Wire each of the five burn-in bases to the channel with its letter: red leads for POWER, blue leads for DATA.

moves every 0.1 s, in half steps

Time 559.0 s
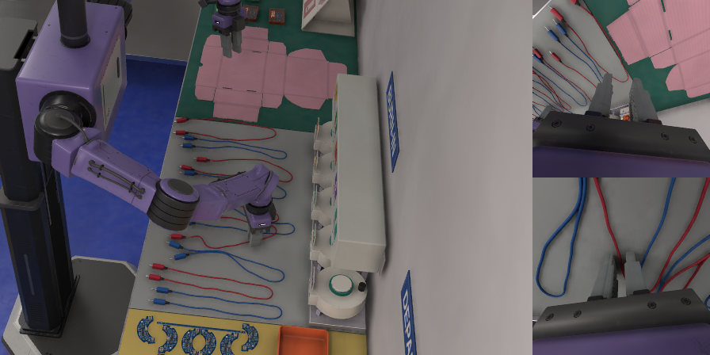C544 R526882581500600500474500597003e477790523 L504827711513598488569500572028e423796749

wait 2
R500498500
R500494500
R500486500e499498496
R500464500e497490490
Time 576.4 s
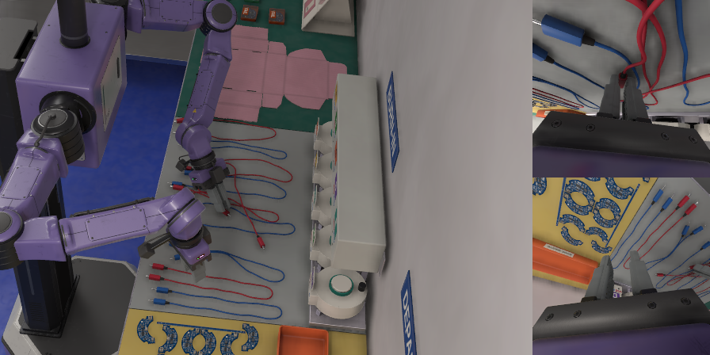C544 R491827508514598510441500581027e401780484 L505879605542582461568500573011e492789696

L500484500
L502460501
L503438503500498500500
L515426514500494500500
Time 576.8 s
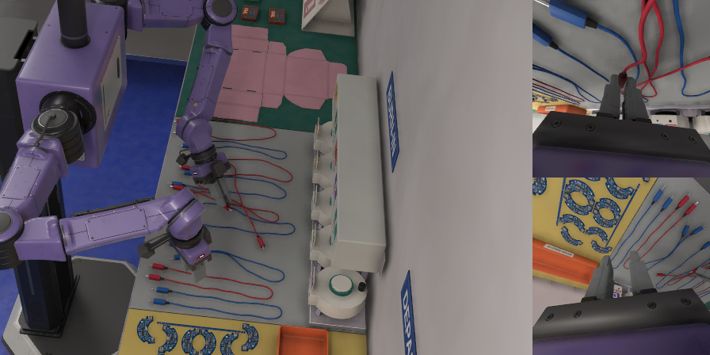C544 R491827508514598510441500581027e401780484 L506872605543582461568500574011e492785697

L529428529501488502500
L554448555500480500500
L577470575500472500500e479478556
L594490597500464500500
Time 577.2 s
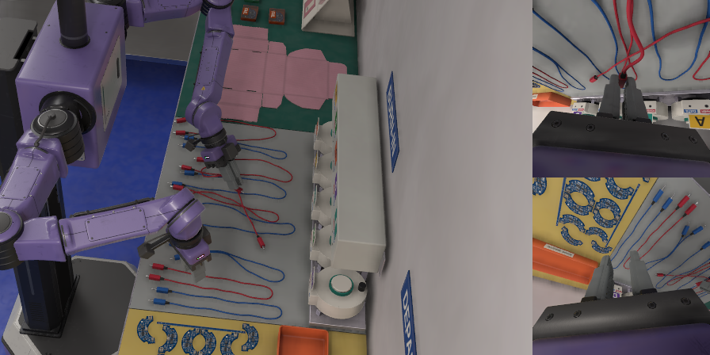C544 R491827508514598510441500581027e401780484 L515864614547582467558500581011e491777704

L605498608500460500500
L609500614500458500500
L608502612500456500500
L604502603500456500500
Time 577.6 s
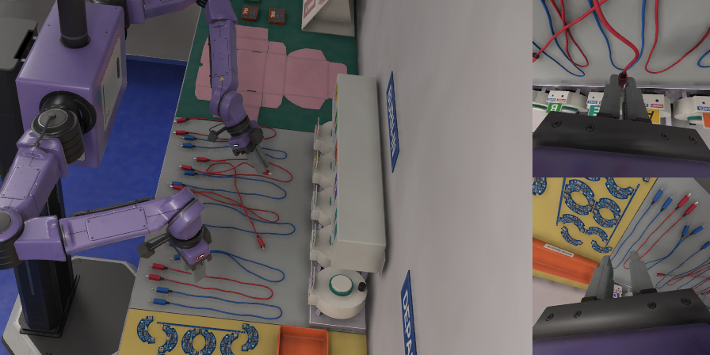C544 R491827508514598510441500581027e401780484 L533864633553582479537500593011e486776714

L596504592502456499500
L588508570502460499500
L581514549502464499500
L572518524500472500500
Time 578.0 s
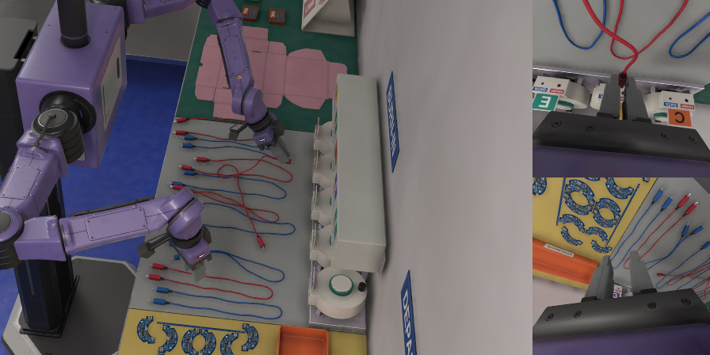C544 R491827508514598510441500581027e401780484 L548866645556582492514500599011e486776714

L561518509500480500500e518522470
L542514502499488498500e513518475
L525508499e506514486
L513504500
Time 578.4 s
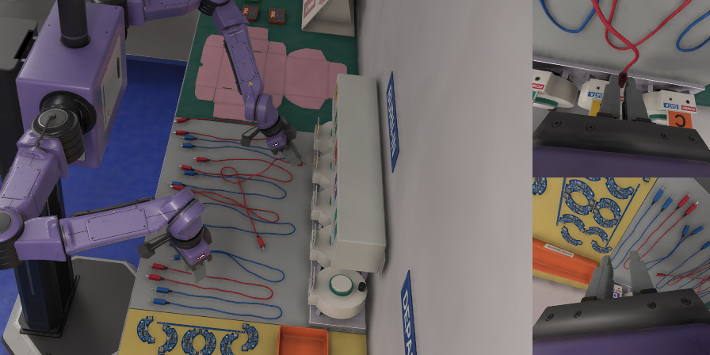C544 R491827508514598510441500581027e401780484 L555868645557582496507500600011e488779709

L504500499500500500500
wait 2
L500500500
hold
L506500500
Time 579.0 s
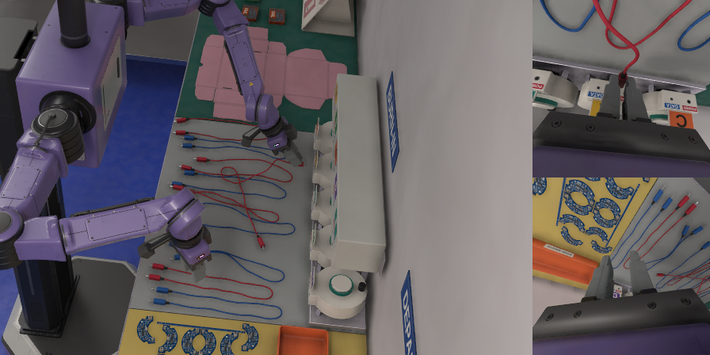C544 R491827508514598510441500581027e401780484 L556868645557582496507500600011e489779709

L515500500
L521500500
L523500499
L520500498
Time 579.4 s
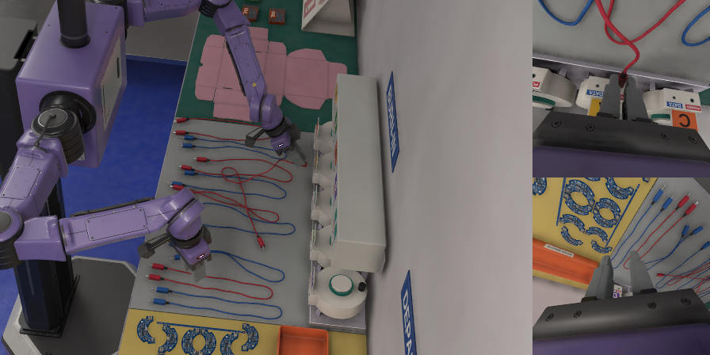C544 R491827508514598510441500581027e401780484 L558868645557582496507500600011e489779708

L518500499
L520500498
L523498499499500498500
L527498498
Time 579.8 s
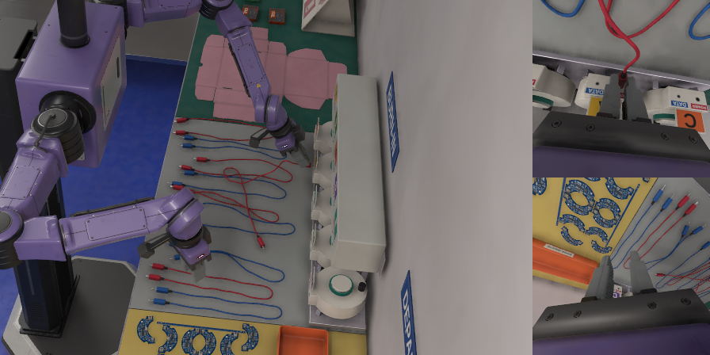C544 R490827508514598510441500581027e401780484 L561868645557582496507500600011e490779706

L533498499
L537498499500500492500
L537500499498500488500
L534500500
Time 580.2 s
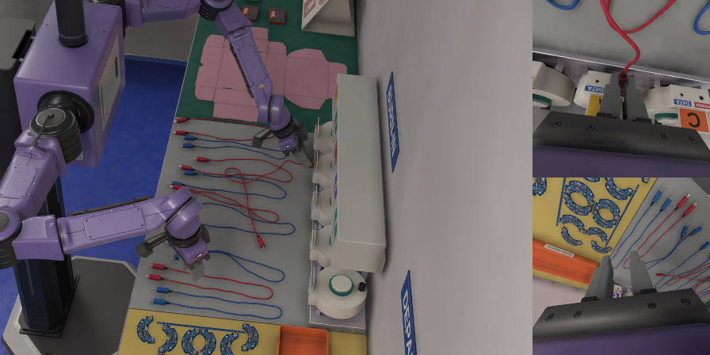C544 R490827508514598510441500581027e401780484 L563868644557582496507500600011e490780704

hold
L532502501500498494500
hold
hold
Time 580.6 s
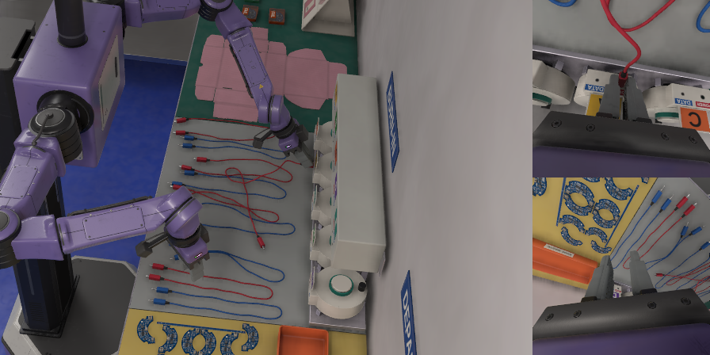C544 R490826508514598510441500581027e401780484 L564868644558582496507500600012e491780704

hold
hold
L515500502499500496500
L504500501500500500500
L502500501
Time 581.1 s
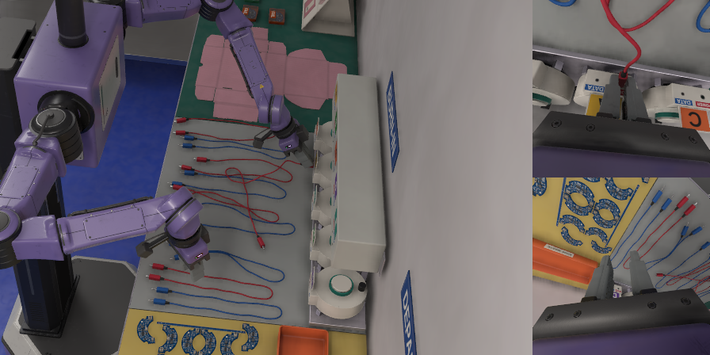C544 R490827508514598510441500581027e401780484 L564868644557582496507500600011e491779704

L502500499500500500515
hold
hold
hold
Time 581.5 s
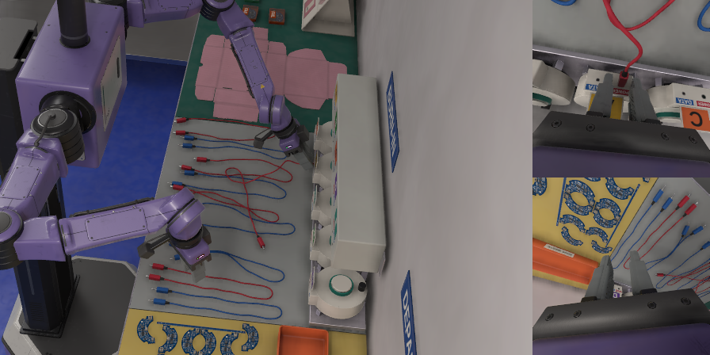C544 R490827508514598510441500581027e401780484 L564868644557582496507500600026e491779704

hold
L501500502
hold
hold
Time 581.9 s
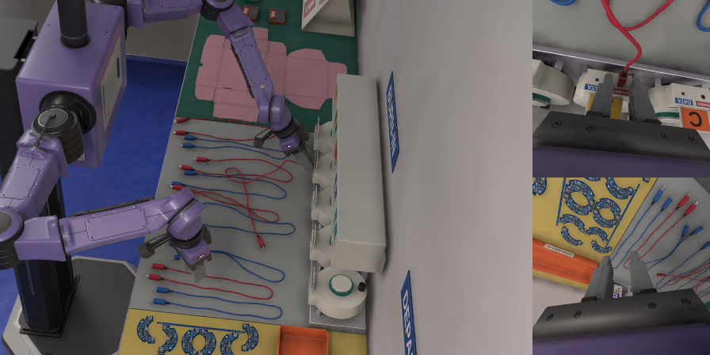C544 R491827508514598510441500581027e401780484 L564868644557582496507500600026e490779705

hold
L496500501
L492504500
L482510501
L471514502
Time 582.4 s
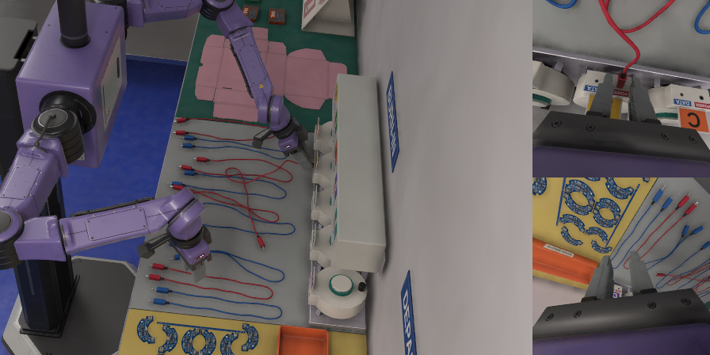C544 R491827508514598510441500581027e401780484 L563869645557582496507500600026e490779705

L463518503e493510517
L461518503
L469516501
L480512502
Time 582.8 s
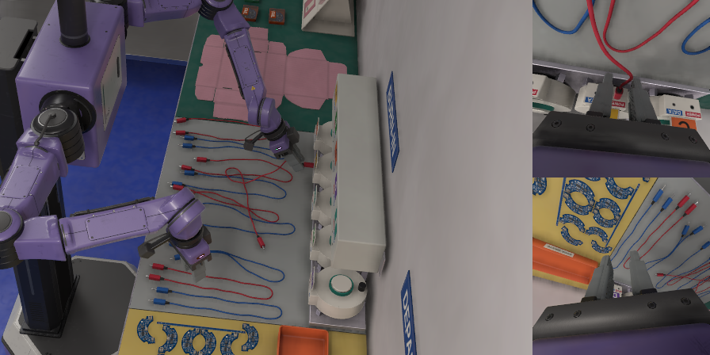C544 R491827508514598510441500581027e401779484 L557871645557582496507500600026e489781708

L490504501
hold
hold
L500500500
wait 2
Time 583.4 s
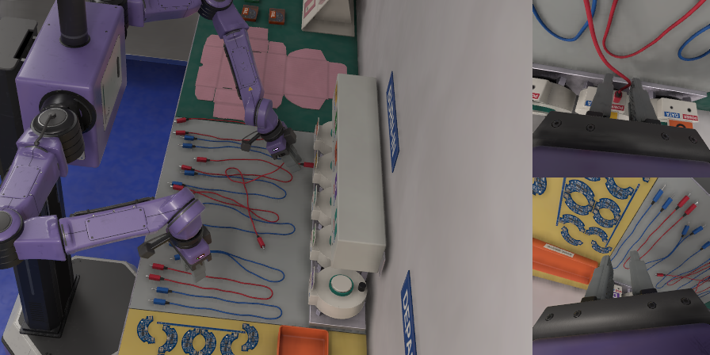C544 R491827508514598510441500581027e401779484 L555872645557582496507500600026e489781708

hold
L502500499500500500474
hold
hold
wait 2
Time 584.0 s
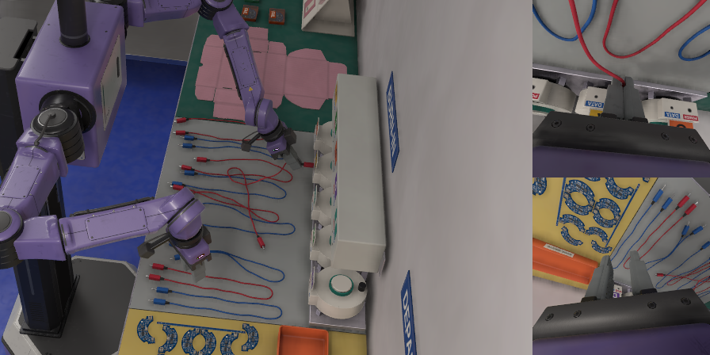C544 R491827508514598510441500581027e401779484 L556872645557582496507500600005e489781708

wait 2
L510500499
L518500499
L527500498
L534498500
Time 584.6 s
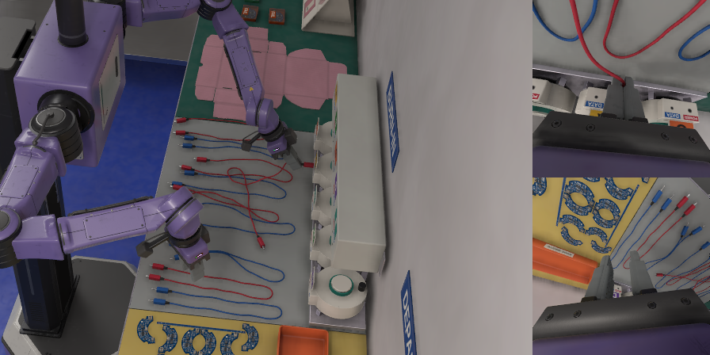C544 R490826508514598510441500581027e401779484 L556872645556583496507500600005e489781707

L540500501498500494500
L544502501499500490500
L546502501
L544500499500500494500
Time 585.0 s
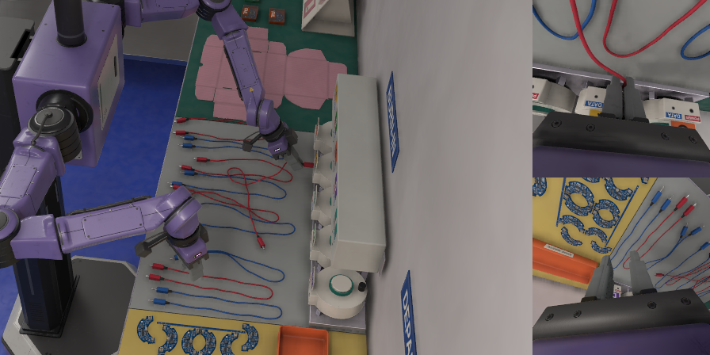C544 R489826508515598510441500581027e401779484 L557873645557582496507500600007e489781706

R510504497
hold
R510504499 L536498502
hold
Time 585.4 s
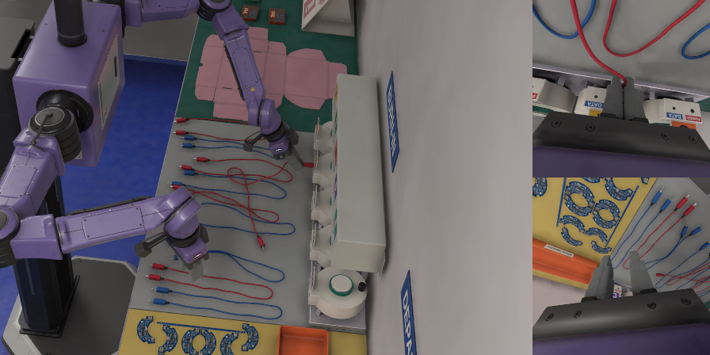C544 R489826508515598510441500581027e401779484 L557873645556583496507500600006e490781706

hold
L519498501501498496500
L506498500
L504498501501500498500
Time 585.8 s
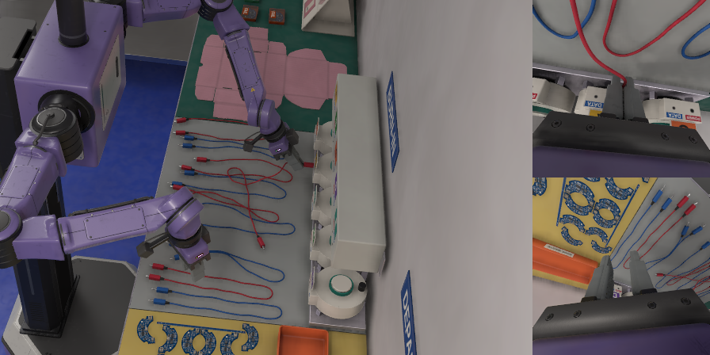C544 R490827508514598510441500581027e401779484 L557873645557582496507500600006e490781706

R504502499 L504496499499500498514
hold
hold
hold
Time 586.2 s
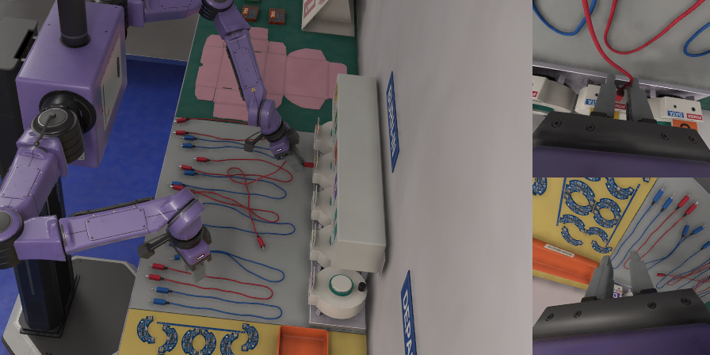C544 R491827508514598510441500581027e401779484 L558872645557582496507500600020e490781707

R501500502 L499500502
L499494502
R500500500 L496482501
Re499500498 L485454500e491478519
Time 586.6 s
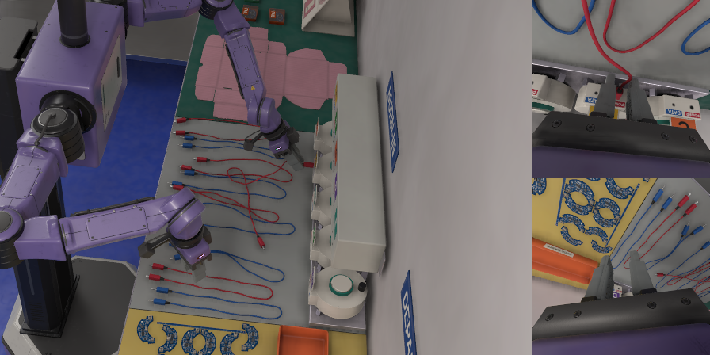C544 R491827508514598510441500581027e401779484 L557871645557582496507500600020e489780707

L471426500e484460532
L445412504e476452545
L421414507e469450551
L400434509e467462550
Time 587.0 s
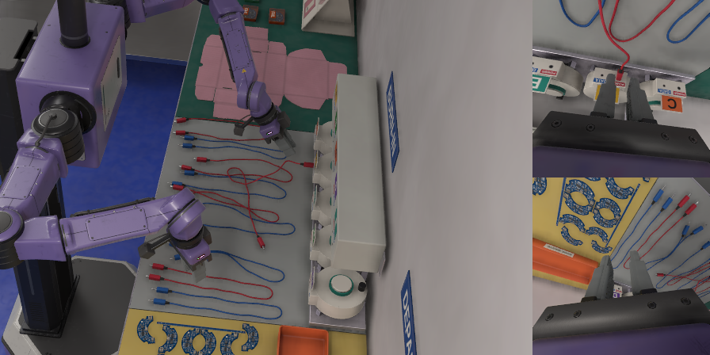C544 R491827508514598510441500581027e401779484 L550859645558582496507500600020e486773714

L392454507e467474550
L393472507
L404480506
L426488505
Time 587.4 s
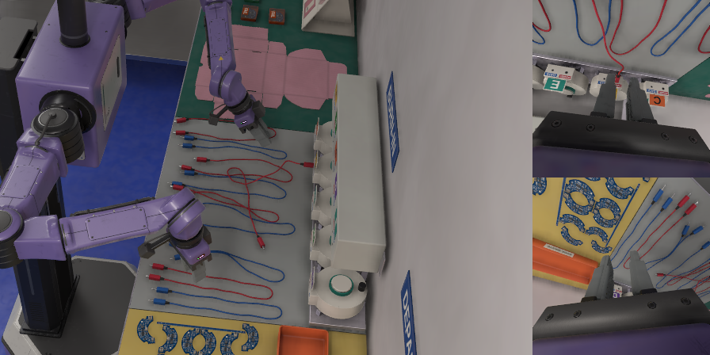C544 R491827508514598510441500581027e401779484 L530852647558582496507500600020e481769721

L453494504
L478498502
hold
hold
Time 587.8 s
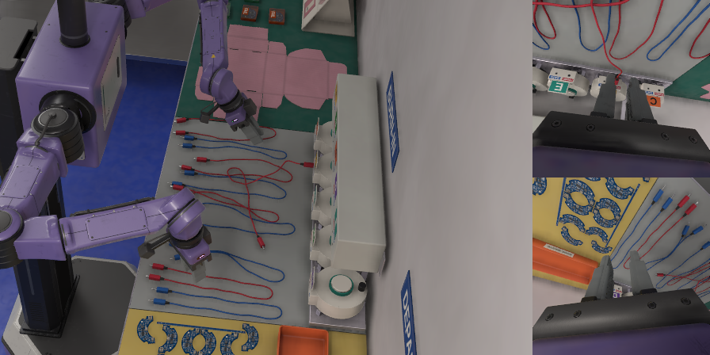C544 R491827508514598510441500581027e401779484 L526851647557582496507500600020e479769723

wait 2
L501500496500502500500
L500502487501506502500
L504506463501514502500
L506512436501526504500
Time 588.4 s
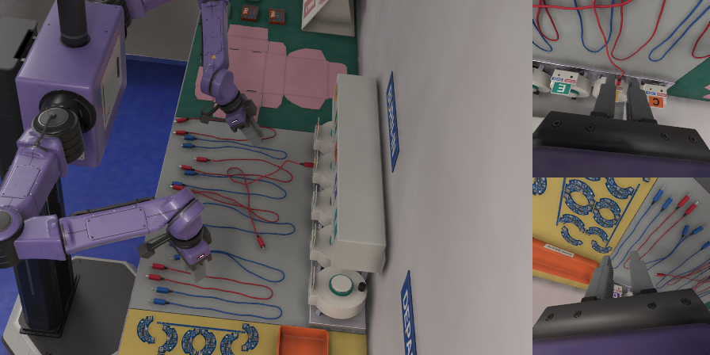C544 R491827508514598510441500581027e401779484 L526851645557582494510500600020e480768722

L508520402502540506500e539508442
L510524374503552510504e546512424
R500500500 L511528355503560511500e548516410
L512530344503564511503e547514398
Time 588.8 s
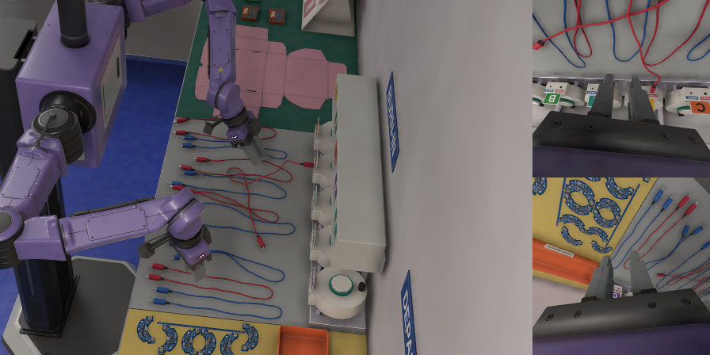C544 R491827508514598510441500581027e401780484 L528855626550585482535499594024e488770710

L511530342503564510500e542520389
L511528342505566509500e535524385
L510528345505566509500e527536381
L510526351507566508500e518544384
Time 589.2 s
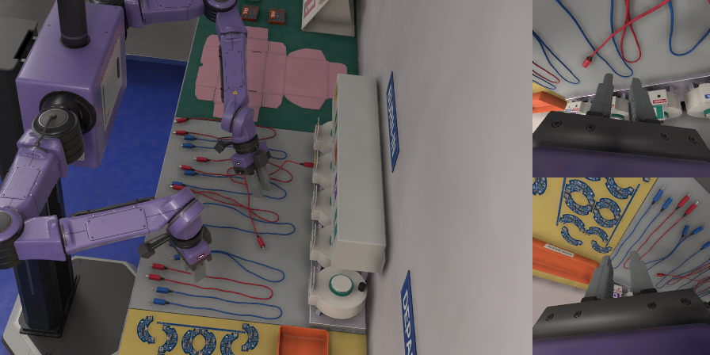C544 R491827508514598510441500581027e401780484 L530860600535588469567499574026e494774690

L507524369506564507500e509552397
L504522394506558505500
L502524429505548503500
L501528460503536503500
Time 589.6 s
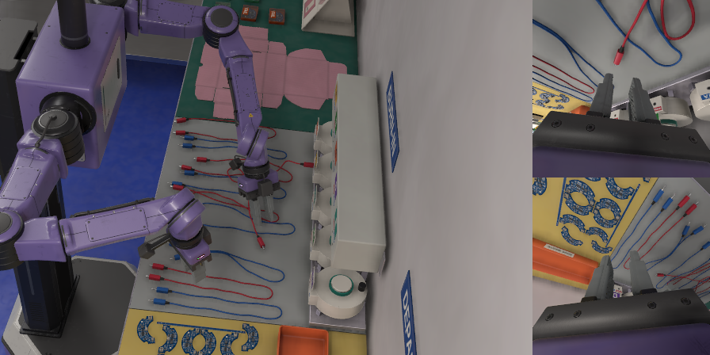C544 R491827508514598510441500581027e401780484 L531865581520591463588500547026e495782674

L499528484502524501500
L498524494
hold
hold
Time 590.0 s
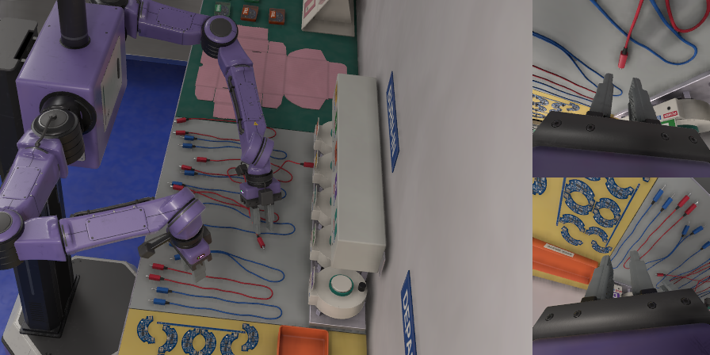C544 R491827508514598510441500581027e401780484 L531869579515591462593500537026e494786672

L500502500
hold
hold
L500500500498500499500
L500504500495500497497
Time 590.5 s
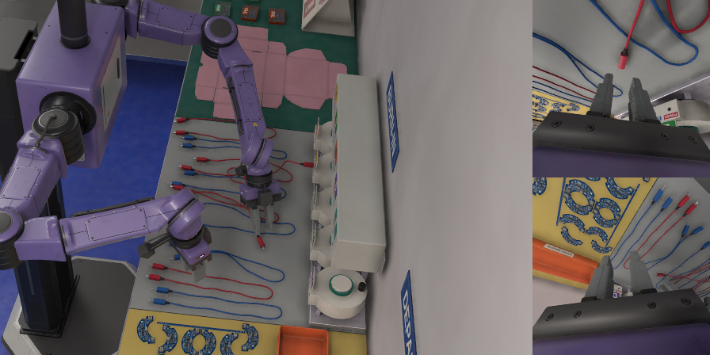C544 R491827508514598510441500581027e401780484 L531869578515591462593500537026e494787672

L499514502488500495500
L497524505481500493500
L498536507476500490500e497532539
L497542505476500490500e494540535
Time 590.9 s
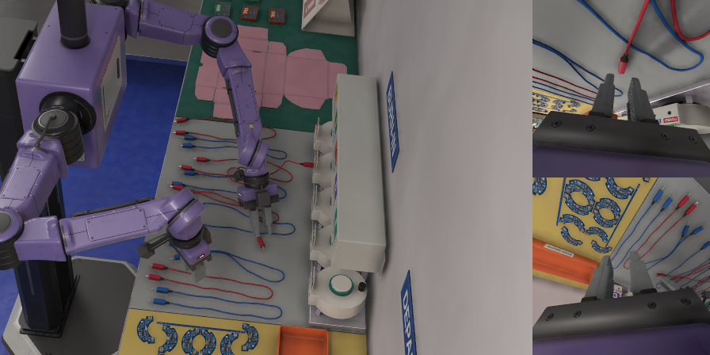C544 R491827508514598510441500581027e401780484 L531873579519586453593500537023e494789676

L497544505481500493500
L497538503488500495500
L498526501
L500516500
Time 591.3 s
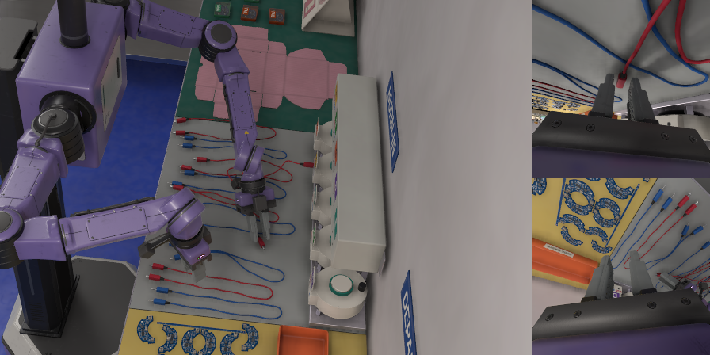C544 R491827508514598510441500581027e401779484 L530879579522582447593500537023e493795678

hold
L500502500500500500477
L500500500
hold
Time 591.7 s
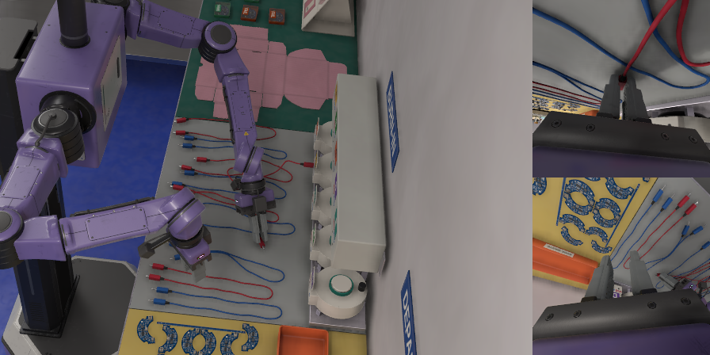C544 R491827508514598510441500581027e401779484 L530880579522582447593500537011e493795678

hold
L500498500
L500492500
L500482500
L501454502
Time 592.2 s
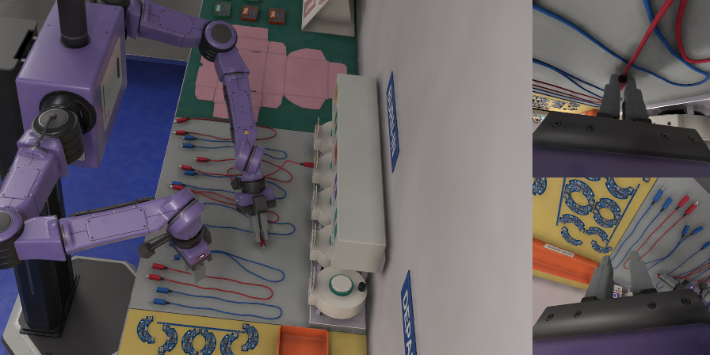C544 R491827508514598510441500581027e401779484 L530879579522582447593500537011e493794678

L501424504
L505390515500496500500e508436539
L510374533501490502500e504426555
L521376565501480502500e499424573
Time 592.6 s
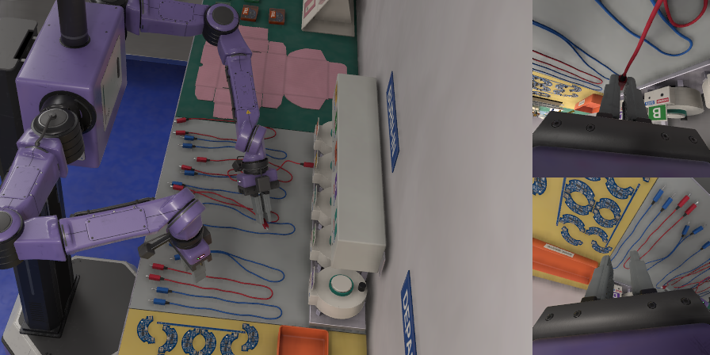C544 R491827508514598510441500581027e401779484 L532861582523582448591500541011e495785684

L531392597500470500500e488424591
L543418629500460500500e477434605
L548440648500452500500e468450610
L552454660501448502500e461458606
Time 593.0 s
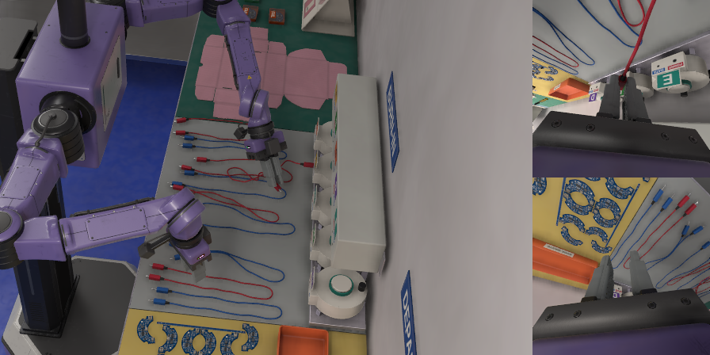C544 R491827508514598510441500581027e401780484 L538847603535582454580500560011e492774700

L553460664501448502500e454470604
L553464664500448500500e449478596
L551464664500448500500e445480589
L551464664502448499500e443482582
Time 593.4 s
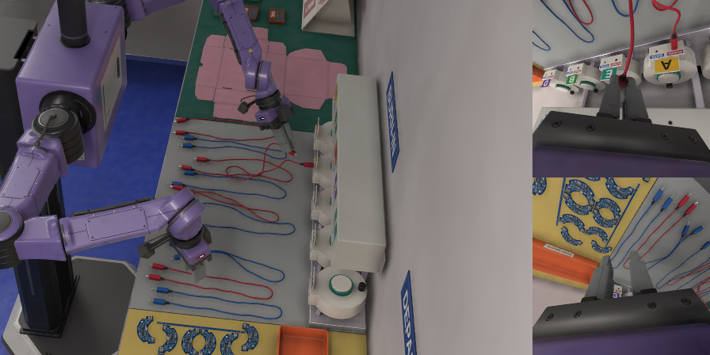C544 R491827508514598510441500581027e401779484 L547840630547582466558500581011e484769717

L552464666502448501500e443486573
L551464664502448501500e443490567
L548466659501448502500
L544470639500448500500
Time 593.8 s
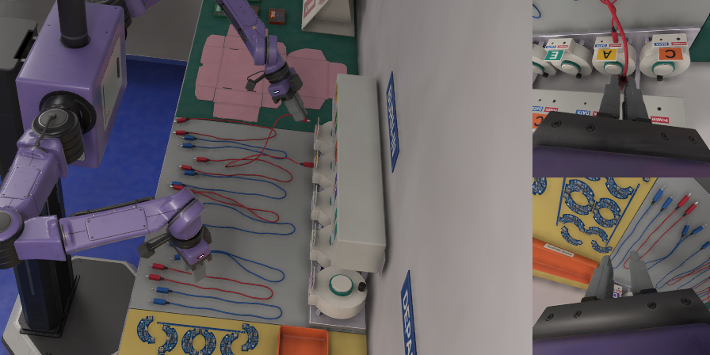C544 R491827508514598510441500581027e401780484 L555834657554582481532500595011e474767728

L540476613500452500500
L543486575502460499500
L546492543502468499500
L543496517502480499500
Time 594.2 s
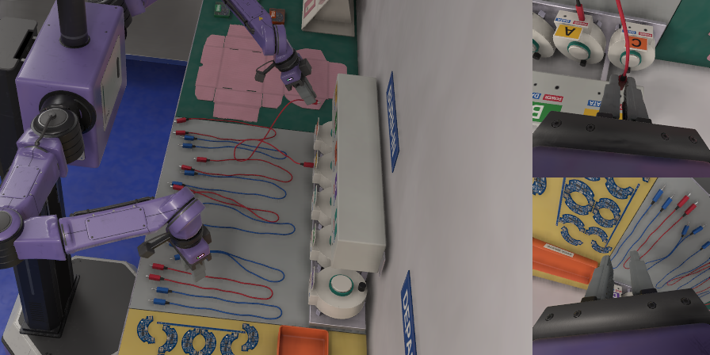C544 R491827508514598510441500581027e401779484 L563832670557582494510500600011e472765730

L533498505
L517500501500496500500
hold
hold
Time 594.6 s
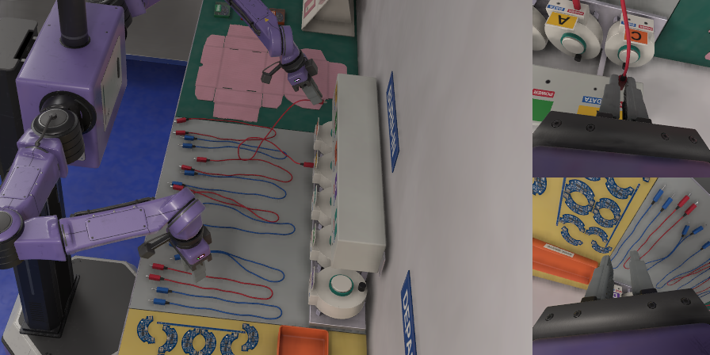C544 R491827508514598510441500581027e401779484 L566831670557582496507500600011e475765727

hold
hold
L508500498e505508496
L516502497
L522502498
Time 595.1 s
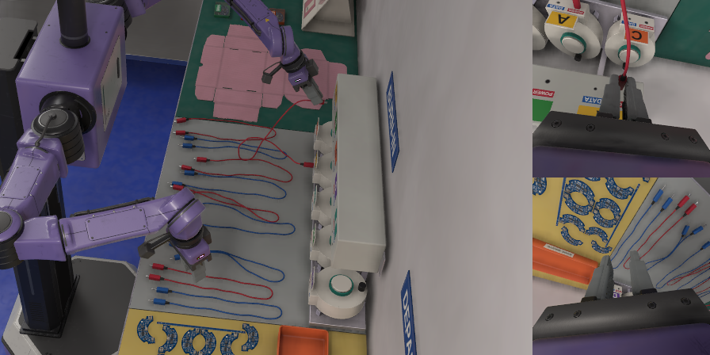C544 R491827508514598510441500581027e401780484 L567832670557582496507500600011e475765727

L525500499
L520500498
L518500499
L518500499
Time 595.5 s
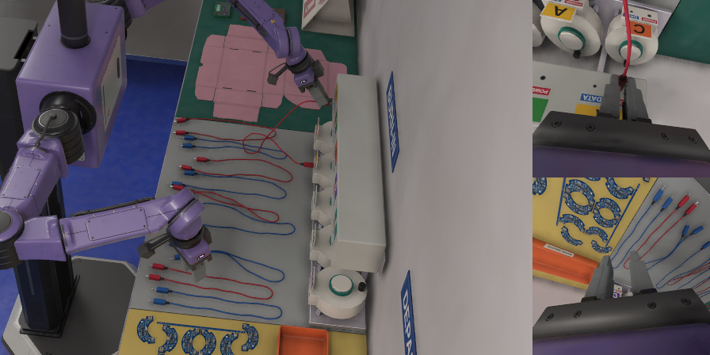C544 R491827508514598510441500581027e401780484 L570832669557582496507500600011e477766725

L523498499499500498500
L527498500
L535500498
L537502497500500494500
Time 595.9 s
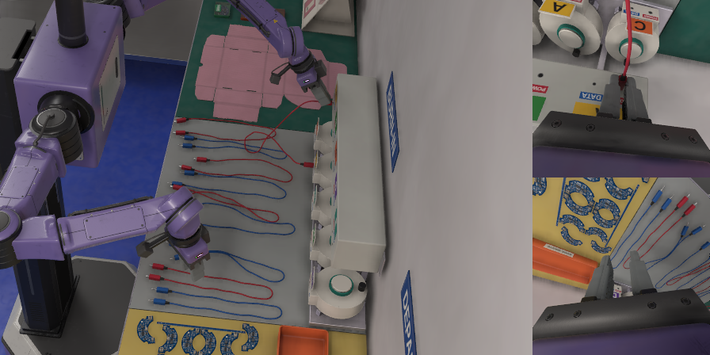C544 R490827508514598510441500581027e401780484 L572832669556583496507500600011e479766723

L539502497501500489500
R508504498 L537502497
L530502497500500492500
L530502497498500494500
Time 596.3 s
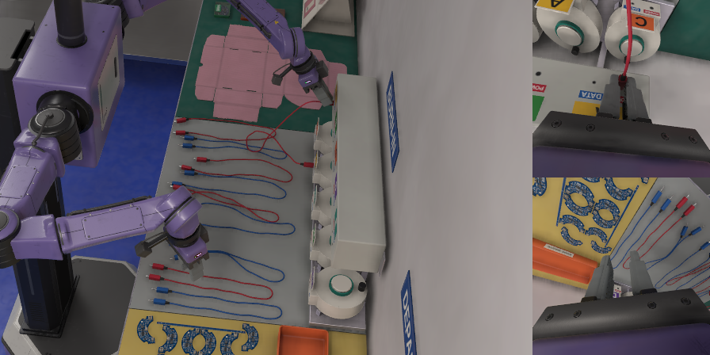C544 R489826508515598510441500581027e401780484 L573832669558582496507500600011e480766722

hold
hold
hold
L516502499499500496500
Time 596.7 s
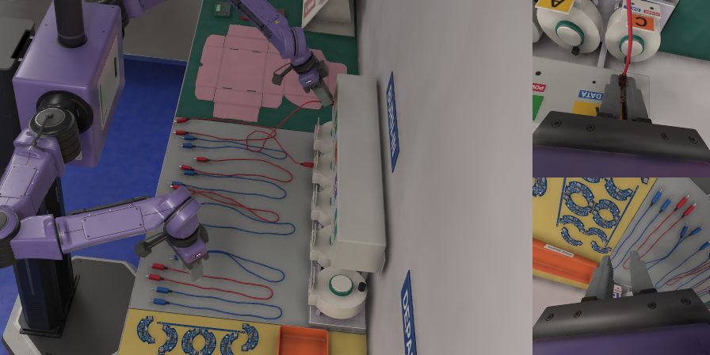C544 R489826508515598510441500581027e401780484 L573832669557582496507500600011e480766721

L504500501499500498500
R510504499 L502500499
L504500499500500500510
L504500499500500500509
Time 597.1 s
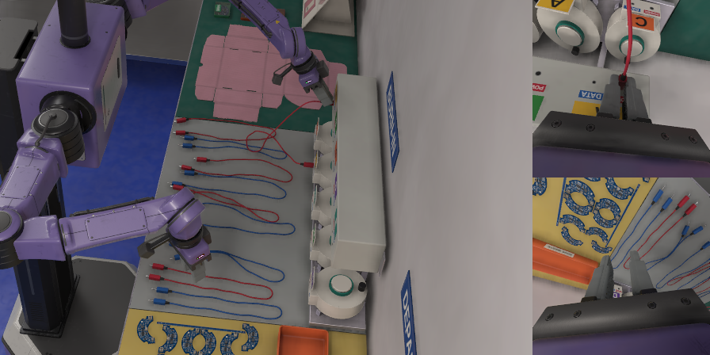C544 R490827508514598510441500581027e401780484 L574831669557582496507500600021e479765723

hold
R502502501 L500502500
R502500501
L492500502
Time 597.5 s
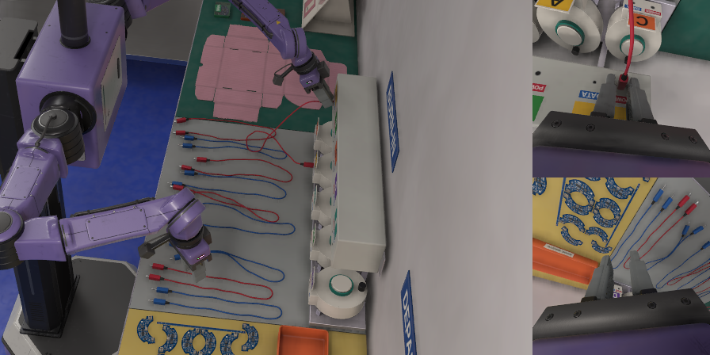C544 R491827508514598510441500581027e401780484 L574832669557582496507500600020e479765722

L482498503
L455494503e476502530
R498500499 L428492503500502500500
L391492497500510500500
